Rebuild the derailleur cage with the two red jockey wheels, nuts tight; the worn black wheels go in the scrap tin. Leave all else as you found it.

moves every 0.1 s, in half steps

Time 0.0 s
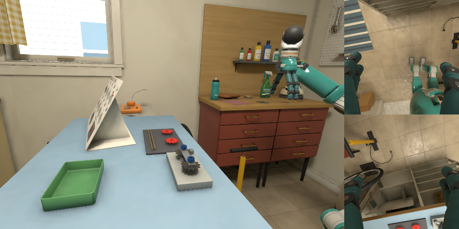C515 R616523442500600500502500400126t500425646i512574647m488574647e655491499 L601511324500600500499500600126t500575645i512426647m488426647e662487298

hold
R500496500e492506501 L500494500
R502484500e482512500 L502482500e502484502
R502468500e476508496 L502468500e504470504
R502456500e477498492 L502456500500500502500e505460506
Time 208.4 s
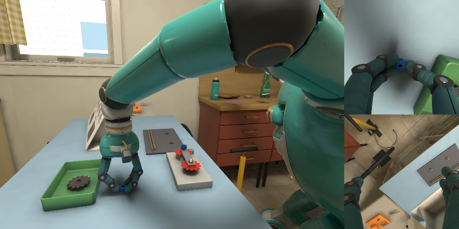C515 R538493479500600500459500409126t500425646i512574647m488574647e595470512 L466572347500600500410500457010t500514645i512488646m488487647e520486304

L525430510500466500500i500508496m500510496
L544424518500458500500i500508497
L565438526500454500500m500510496
L579458533500454500500
L588478538500454498500
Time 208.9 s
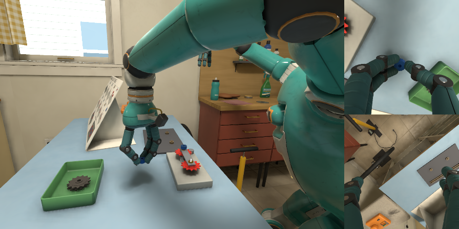C515 R538493479500600500459500409126t500425646i512574647m488574647e595470512 L480555353499600500432499426008t500513645i512489646m488487646e527481297

L590494540502454498500
L590502540502454500500
L590508538500454498500e504488502
L575514533500460498500
L553520525502470498500
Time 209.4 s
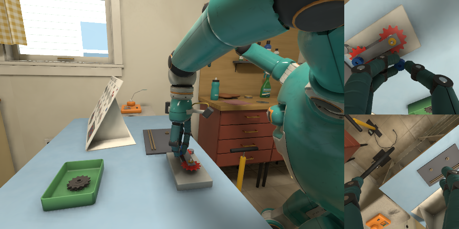C515 R538493479500600500459500409126t500425646i512574647m488574647e595470512 L503556364500600499468499405007t500513645i512489646m488487646e529479296

L529516513502482498500
hold
hold
hold
L510500497
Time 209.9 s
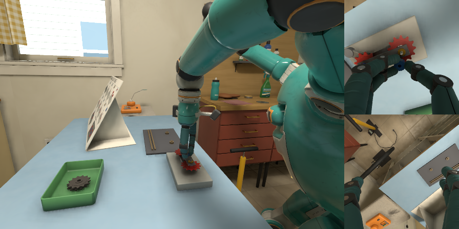C515 R538493479500600500459500409126t500425646i512574647m488574647e595470512 L507558365500600500475500403007t500513645i512489646m488487646e528479297

L517500492
L517500492
L514502495
L508504497
L502506498
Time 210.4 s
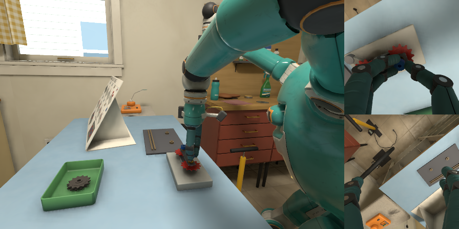C515 R538493479500600500459500409126t500425646i512574647m488574647e595470512 L511558364500600500475500403007t500513645i512490645m488487646e530480295

L500510500
L500510500500508500500i500505498m500511495
L500506500500548500500t500491496i500504499m500510496
L498502500500590500500t500493497i500502499m500508497
L496502500500610500500t500492497i500503499e500496500
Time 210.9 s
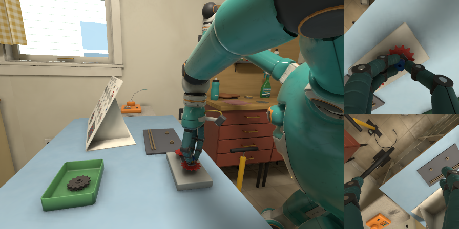C515 R538493479500600500459500409126t500425646i512574647m488574647e595470512 L511560364500600500443500418008t500513645i512489646m488487646e529481295

L498500500498614502500t500490496i500505498m500509496
L498500500498614502500t500489495i500507497m500510496
L498500500498614500500t500488495i500508497m500511496
L498500502498612500500
L498500502500614500500e500494502
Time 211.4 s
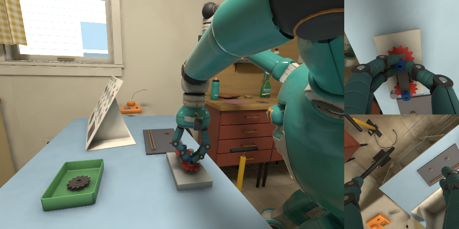C515 R538494479500600500459500409126t500425646i512574647m488574647e595470512 L510560364500600500401500511008t500513645i512489646m488487646e528481295

L498500502500614500500
L498500502498614500500
L500500502498614500500
L500500502500614500500
L500500502500614500500e500502498
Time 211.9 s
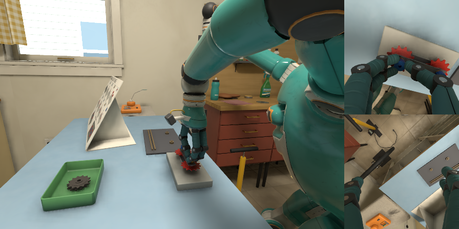C515 R538493479500600500459500409126t500425646i512574647m488574647e595470512 L511560365500600500463500593008t500513645i512489646m488487646e528481296

L500500500500616502500
L500500500500616502500e502498500
L500500500500614500500
L502500500500614500500
L502500500500614500500
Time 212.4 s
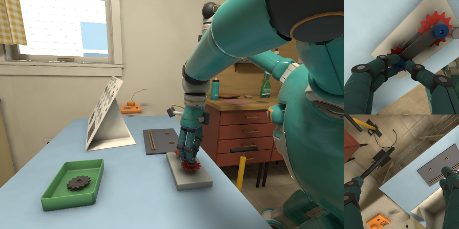C515 R538493479500600500459500409126t500425646i512574647m488574647e595470512 L511560365500600500565500576008t500513645i512489646m488488646e528481295

L500500500500614500500e502498500
L500500498500614500500
L500500498500616500500
L500500498498614500500
L500500498498614502500e500500500
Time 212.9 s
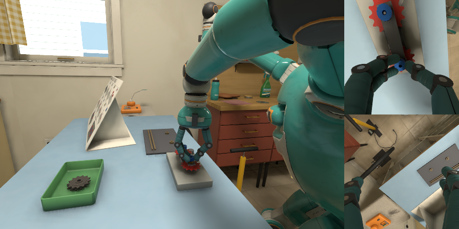C515 R538493479500600500459500409126t500425646i512574647m488574647e595470512 L512560365500600500598500479008t500513645i512489646m488488646e528482295

L500500498500614500500
L500500498500612500500
L500500498500606500500
L500500498498568500500
hold
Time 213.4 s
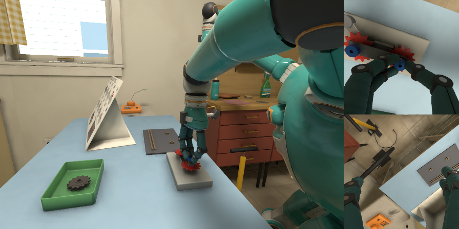C515 R538493479500600500459500409126t500425646i512574647m488574647e595470512 L511560364500600500542500409008t500513645i512489646m488488646e529483294

L500500500500504500500
Le502492502
Li500506498
hold
Lt500491496i500505498m500508497
Lt500497499i500502499m500503499
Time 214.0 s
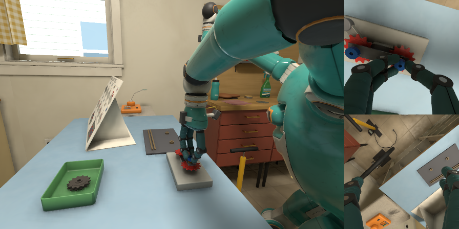C515 R538493479500600500459500409126t500425646i512574647m488574647e595470512 L511560364500600500540500408008t500513645i512489646m488488646e529482294

L500500500500494500500t500501500i500499500m500499500
L500500500500472500500t500502500i500498500m500498500
L500500500500446500500t500503500i500497500m500497500
L500500502500416500500t500504500i500496500m500496500
L500502502502394500500i500496500
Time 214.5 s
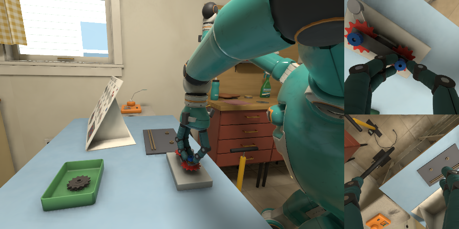C515 R538493479500600500459500409126t500425646i512574647m488574647e595470512 L512560364500600500565500424014t500516646i512486646m488484647e528482295

L500502502502384500500e500496502
L500500502502384500500t500501500i500498500
L500500504500384500500t500501500
L500502502500382500500
L498500502502384500500m500499500e500494502
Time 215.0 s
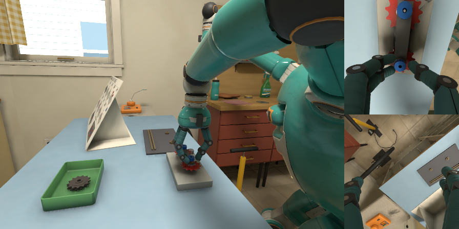C515 R538493479500600500459500409126t500425646i512574647m488574647e595470512 L512561365500600500594500533020t500520646i512482646m488482647e528482295

L498500502502382500500
L498500502502382500500
L498502500502384500500i500499501
L496500500500382500500e500494502
L498498500500382500500i500499500
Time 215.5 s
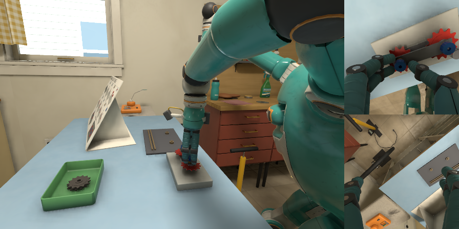C515 R538494479500600500459500409126t500425646i512574647m488574647e595470512 L511561365500600500511500599021t500520646i512481647m488481647e528481296

L498498500502384500500
L498500498502382500500e502496500
L498502498500382500500
L498500498500384500500
L498500496502384500500
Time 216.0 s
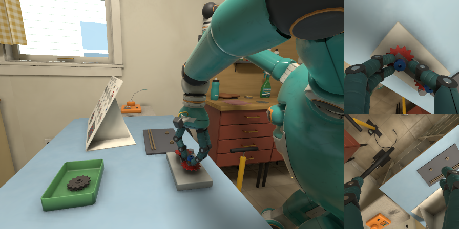C515 R538493479500600500459500409126t500425646i512574647m488574647e595470512 L510561365500600500416500554021t500520646i512481646m488481647e528481296

L498498496502384500500e502498502
L500500498500382500500
L502500498500382500500
L502500498502382500500e504496498
L502500498502382500500
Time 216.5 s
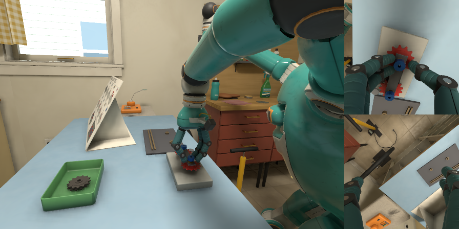C515 R538494479500600500459500409126t500425646i512574647m488574647e595470512 L510561364500600500414500449021t500520646i512481646m488481647e529480295

L502500498502384500500
L502500498502390498500
L502500498500432498500
L500500500500476500500
hold
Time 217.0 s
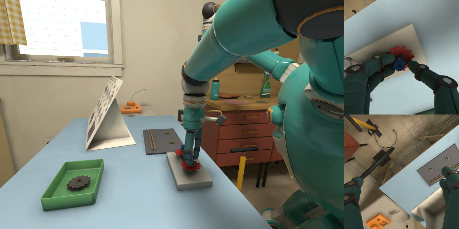C515 R538493479500600500459500409126t500425646i512574647m488574647e595470512 L511561364500600500471500404021t500520646i512481646m488481647e529481295

hold
Lt500495500i500504500m500504500
L502500500t500494500m500505500
Li500504500m500505500
Lt500494500i500505500m500505500
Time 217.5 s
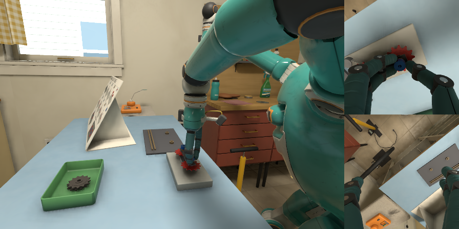C515 R538493479500600500459500409126t500425646i512574647m488574647e595470512 L511561364500600500472500404013t500515646i512485646m488485647e529481295

Lt500499500m500501500
L500500500500504500500i500505500
L498500500500528500500t500495498i500502499m500504498e500494504
L498500500498556500500t500490496i500505498m500508497
L498500500498586500500t500489495i500506497m500508497
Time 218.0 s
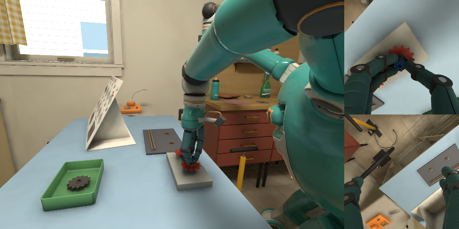C515 R538493479500600500459500409126t500425646i512574647m488574647e595470512 L511561364500600500444500417009t500513646i512486647m488487646e529480295

L498500502500606500500t500490496
L498500502500616500500t500489496i500507497m500508497
L498500502498618500500t500488495i500508497m500509497e498494502
L500500502498616500500t500487494i500509496m500510496
L500500504500618500500
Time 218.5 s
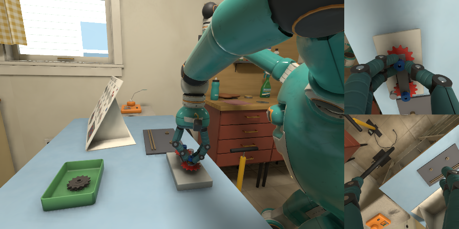C515 R538493479500600500459500409126t500425646i512574647m488574647e595470512 L510561365500600500401500511008t500512645i512487646m488487646e528480296

L502500502500618500500
L502500502500618500500e500498502
L502500502498618502500
L502498502498618502500
L502500500500618500500
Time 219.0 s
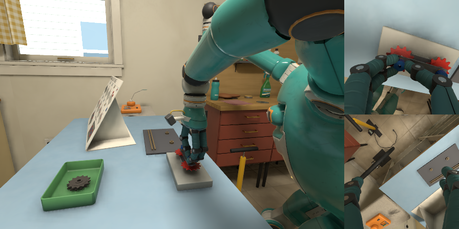C515 R538493479500600500459500409126t500425646i512574647m488574647e595470512 L511561365500600500467500594008t500512645i512487646m488487646e528481296

L502500500500618500500e500500502
L502500500498618500500
L502500500498618500500
L502500498500618500500
L502498498500618500500e504500496
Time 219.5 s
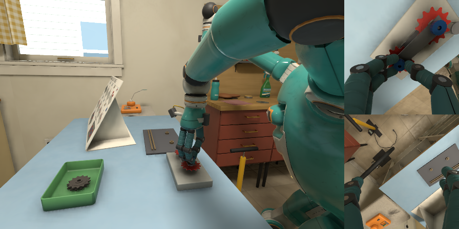C515 R538494479500600500459500409126t500425646i512574647m488574647e595470512 L512561365500600500570500571008t500512645i512487646m488487646e528482295

L502498498500616500500
L500500498500618500500
L500500496500620500500
L500498496498618502500e502498500
L498500498498616502500
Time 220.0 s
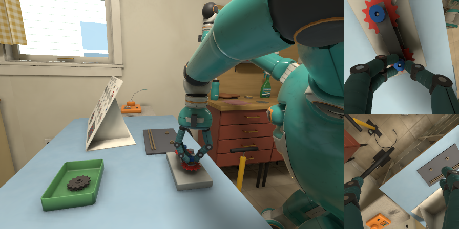C515 R538493479499600500459500409126t500425646i512574647m488574647e595470512 L512561364500600500595500468008t500512645i512487646m488487646e528482295

L498500498500620500500
L498498498500620500500
L498498498498608500500e502496498
L498500500498566500500
L498498500500524500500
